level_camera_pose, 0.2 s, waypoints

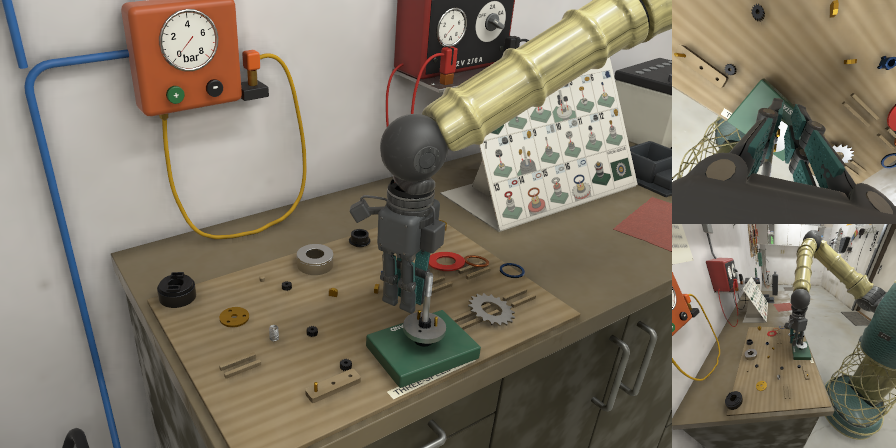R 104 556 748, 1 100 -1, 60 0 80, 14. Camera 654, 0 51 86, 100 -1 0
R526639437501600499560500580014

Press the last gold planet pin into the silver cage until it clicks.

R523637437501600499551500586017
